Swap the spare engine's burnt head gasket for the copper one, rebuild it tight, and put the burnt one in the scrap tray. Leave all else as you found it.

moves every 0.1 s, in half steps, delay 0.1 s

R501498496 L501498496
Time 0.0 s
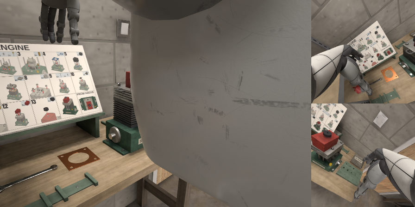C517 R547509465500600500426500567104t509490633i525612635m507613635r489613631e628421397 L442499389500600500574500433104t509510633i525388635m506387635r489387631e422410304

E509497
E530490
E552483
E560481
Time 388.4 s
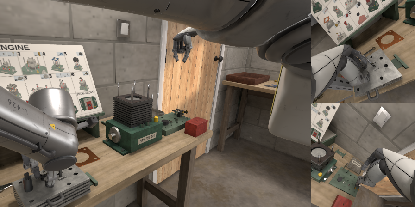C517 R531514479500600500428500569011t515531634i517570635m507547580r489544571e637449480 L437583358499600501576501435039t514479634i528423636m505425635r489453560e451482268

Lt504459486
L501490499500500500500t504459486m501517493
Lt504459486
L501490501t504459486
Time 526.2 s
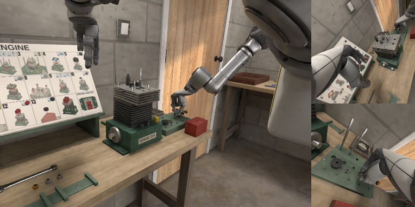C517 R535583496500600500434500575001t516538634i517562635m507549568r489546560e625482487 L455514400500600500519500402066t512490634i526408635m507408635r489456571e459432292

R495438486500498500500
R491440481500488500500 L501498499
R488442476500478500500
R483432461500470500500e502450493
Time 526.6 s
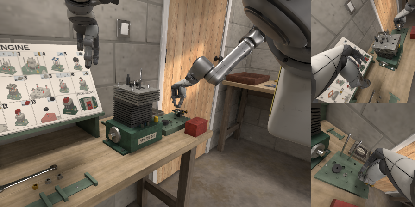C517 R534571494499600500432499573001t516538634i517562635m507549568r489546560e627473487 L455514400500600500519500402066t512490634i526408635m507408635r489456571e459432292

R477418453500466500500
R475408447499464499500
R472406444499464499500
R472406444500464500500e491430481
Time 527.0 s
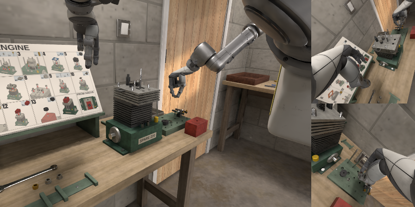C517 R529555485500600500416500555001t516538634i517562635m507549568r489546560e629462485 L455515400500600500519500402066t512490634i526408635m507408635r489456571e459432292

R473408446500464500500e488428478
R473412448499464499500e484428477
R469420450499464499500e477432475
R460434447500464500500e462438475
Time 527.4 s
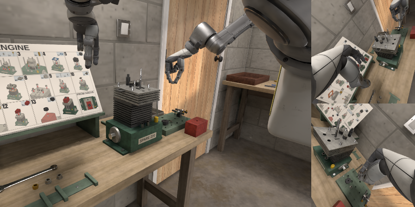C517 R523536473500600500405500531001t516538634i517562635m507549568r489546560e627447480 L455514400500600500519500402066t512490634i526408635m507408635r489456571e459432292

R453448445500464500500e446442474
R442464445500462500500
R435480446500462500500
R435492449500464500500 L501500499
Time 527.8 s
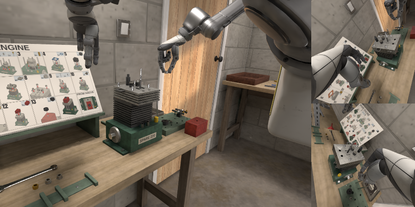C517 R513525462500600500400500504001t516538634i517562635m507549568r489546560e618435475 L455514400500600500519500402066t512490634i526408635m507408635r489456571e459432292

R440500455500466500500e420490482
R457508466499472501500
R472514477499480501500
R483524485
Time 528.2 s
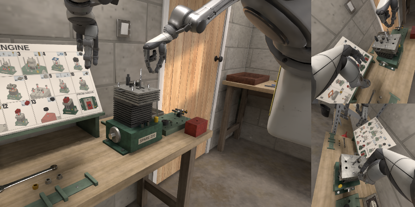C517 R500525453500600500402500480001t516538634i517562635m507549568r489546560e602432471 L455515400500600500519500402066t512490634i526408635m507408635r489456571e459432292

R489534488
R496538493
R500534497
R503520500
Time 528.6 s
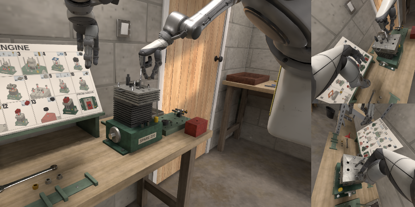C517 R497531451500600500403500476001t516538634i517562635m507549568r489546560e597436472 L455515400500600500519500402066t512490634i526408635m507408635r489456571e459432292

hold
hold
hold
R503500497
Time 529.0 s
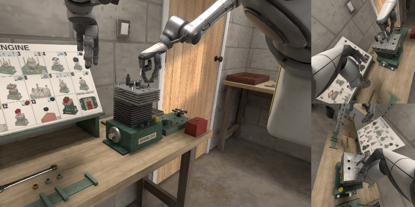C517 R497534451500600500403500476001t516538634i517562635m507549568r489546560e596439474 L455515400500600500519500402066t512490634i526408635m507408635r489456571e459432292

hold
R501504499
R501508499
R503508497
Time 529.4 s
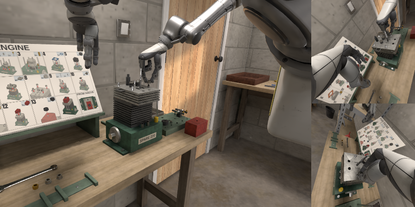C517 R497535451500600500403500476001t516538634i517562635m507549568r489546560e596439474 L455515400500600500519500402066t512490634i526408635m507408635r489456571e459432292

R504506499
R504504499
R501504499
hold
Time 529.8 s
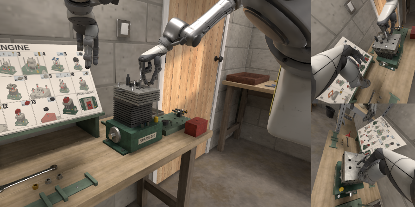C517 R497536451500600500403500476001t516538634i517562635m507549568r489546560e596441475 L455515400500600500519500402066t512490634i526408635m507408635r489456571e459432292

hold
hold
R504506499
R507512499500504500500
R507510499500524500500
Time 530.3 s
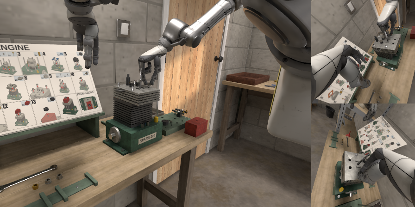C517 R497537451500600500403500476001t516538634i517562635m507549568r489546560e596442475 L455515400500600500519500402066t512490634i526408635m507408635r489456571e459432292

R504504499500544500500
R504500499500556500500
R504500499500560500500e491540511
R504502499500560500500t501510497
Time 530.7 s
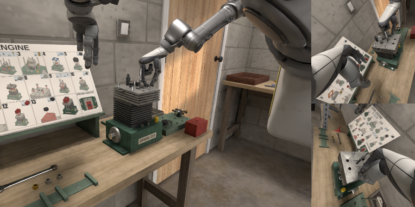C517 R497538451500600500400500502001t517539634i517563635m507549568r489546560e599452480 L455515400500600500519500402066t512490634i526408635m507408635r489456571e459432292

R501502499501560501500
R503500497500560500500e462508492
R504500499500560500500
R503502497500560500500
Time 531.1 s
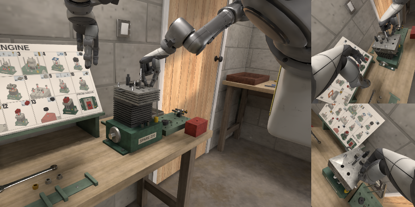C517 R497538451500600500410500544001t517538634i517562635m507549568r489546560e595456480 L455515400500600500519500402066t512490634i526408635m507408635r489456571e459432292

R503500497501560499500e441498479
R503500500501560499500
R501500499501560499500e437494471
R501500499501560499500
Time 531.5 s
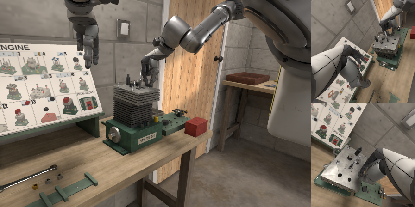C517 R497538451499600500437500578001t516538634i517562635m507549568r489546560e585455477 L455515400500600500519500402066t512490634i526408635m507408635r489456571e459432292

R501500499501560499500
R503500497501560499500e444498470
R503500500501560499500
R501500499500560497500
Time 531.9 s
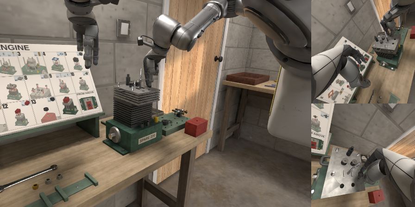C517 R497538451499600500476500597001t516538634i518562635m507549568r489546560e574454471 L455515400500600500519500402066t512490634i526408635m507408635r489456571e459432292

R501500499499556499500t501509498i501492497
R501500499500532500500t500503499i500497499
R503500500501500499500t500500499i500501500
R503500500501456499500t500499500e525494515
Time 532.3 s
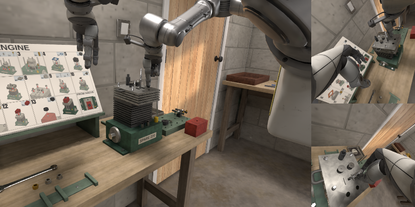C517 R497538451499600500511500599002t516537634i517562635m507549568r489546560e567455467 L455515400500600500519500402066t512490634i526408635m507408635r489456571e459432292

R503500500500418500500i500501500
R504498499499398501500t500499500i500501500e578502545
R506500500499394501500t500497500i500503500
R506500500499394501500e594510544
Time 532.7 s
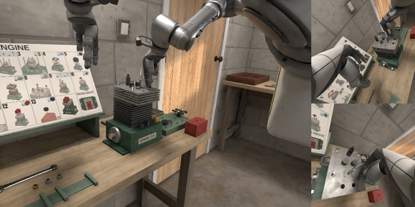C517 R497538451501600500463500593005t516535634i517565636m507549568r489546560e577454472 L455515400500600500519500402066t512490634i526408635m507408635r489456571e459432292

R504498499500394503500m500500501r500500501
R504498499499394501500i499501500m500501504r500498505e581504528
R504498502499394501500i499501500m500499507r500499506
R504498502497402503500m500499504r500499506e535470500
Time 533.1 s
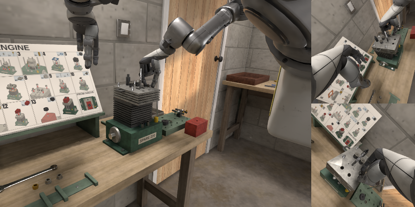C517 R497539450501600501409501541009t516533634i517567635m507549569r489545562e594455480 L455515400500600500519500402066t512490634i526408635m507408635r489456571e459432292

R503498500496410501500m500500502r500499504
R500496500497436503500t501504500i501496500m499499507r500499505
Rt501505500i500499500
Rt501505500i500501500
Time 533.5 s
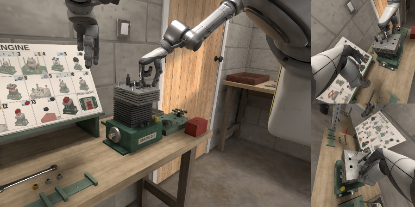C517 R498539451500600500402500479007t516534634i517567636m507547576r489544569e597445477 L455515400500600500519500402066t512490634i526408635m507408635r489456571e459432292

R504498502500498500500t500502500
Rt500504499i500495499m500500499
R501498499500504500500t500507497i501490497m500500497r500500497
R502500496499528499500t501510496i502487496m500500496e514548523
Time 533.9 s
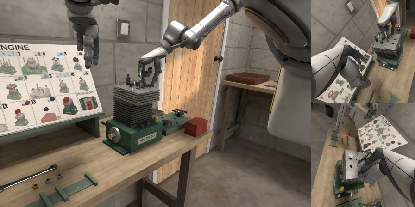C517 R498538451500600500403500476002t516538634i517567635m506547580r489544571e597444476 L455515400500600500519500402066t512490634i526408635m507408635r489456571e459432292

R504502496499566499500t501510497i502489497m500500496r500500497
R504498499501596501500t500510497i501491498m500500497r500500497
R503498500501606501500t500509497i501491497m500500497r500500497
R500498497501606501500t500508497m500500497r500500497e437520488
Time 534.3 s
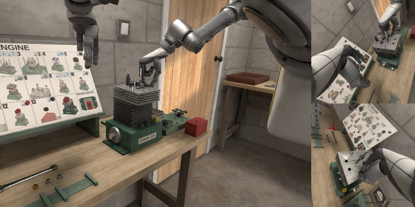C517 R498539451501600500402501517000t517539634i517564635m506547576r489544567e599455481 L455515400500600500519500402066t512490634i526408635m507408635r489456571e459432292

R500498497501606501500t500509497m500500497r500501497
R501498499503606500500t500510497m500500497r500501497e405496463
R501498499501606499500
R501498499501606499500t501510497m500500497r500501498e405494452
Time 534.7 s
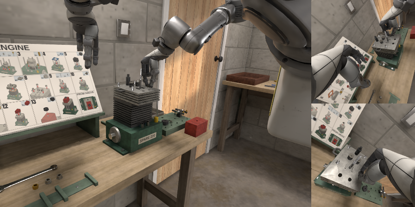C517 R498539451499600499441501581001t517538634i517563635m507547572r489545563e584458477 L455515400500600500519500402066t512490634i526408635m507408635r489456571e459432292

R501498499503606497500t501511497i501492498r500501498e405490444
R501496499503580497500t500505498i500496499m500500499r500500499e431486453
Rt500501500i500501500m500500502r500499501
R503498500501484499500t500499500
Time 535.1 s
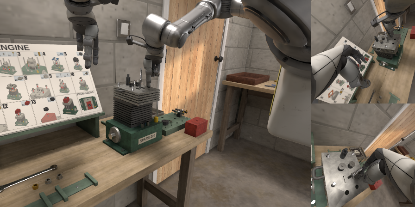C517 R497539451499600499508501600001t517538634i517563635m507547569r489546561e568456468 L455515400500600500519500402066t512490634i526408635m507408635r489456571e459432292

R504498502501434499500t500499500
R504500502500406500500i500501500e570500541
R504500502500396500500t500499500
R504498499500394503500e592508545
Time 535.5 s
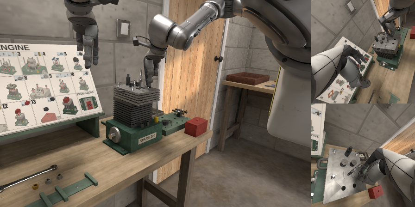C517 R497539451501600500472500596004t516536634i517564635m507547571r489545562e575455472 L455515400500600500519500402066t512490634i526408635m507408635r489456571e459432292

R504498499500394503500
R503498500499394501500
R504498502499394501500r500500501e573498522
R504498502497398503500t500499500i500501500m500500502r500500503
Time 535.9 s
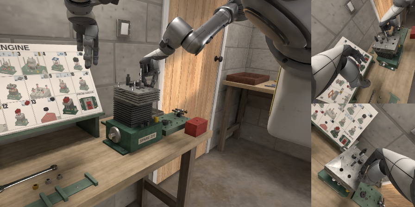C517 R497539451501600501413501549005t516535634i517565635m507547571r489545562e593456480 L455515400500600500519500402066t512490634i526408635m507408635r489456571e459432292

R504498499496406501500r500499504
R501498499496420501500t500501500i499502500m500500508r500499508e484434471
R500496500497454503500t500504500
R500496500500488503500t501504500i500501500m500500505
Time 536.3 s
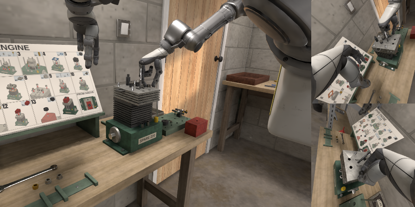C517 R498539451501600500401501483006t516535634i517567635m507547575r489544567e598448478 L455515400500600500519500402066t512490634i526408635m507408635r489456571e459432292

R503498500500500500500t501504500i500501500
R503498500500498500500t500503499i500498500
R501498499500500500500t501506498i501493499m500500498r500500498
R503500497500512500500t501510496i502490497m500500496r500500497
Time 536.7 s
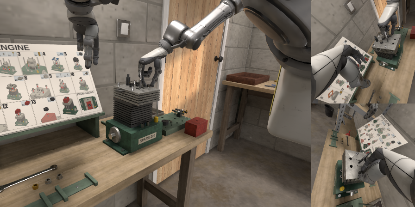C517 R498539451500600500403500476003t516538634i517568635m507547580r489544571e597445477 L455515400500600500519500402066t512490634i526408635m507408635r489456571e459432292

R503502497499546499500t501508498i501493498r500500497e516568529
R501500499500582500500t501509498i501492498m500500497r500500497
R503496500501602501500t501510497m500500497r500500497
R501498499501606501500t501510497i501491497m500500497r500500497e448530494
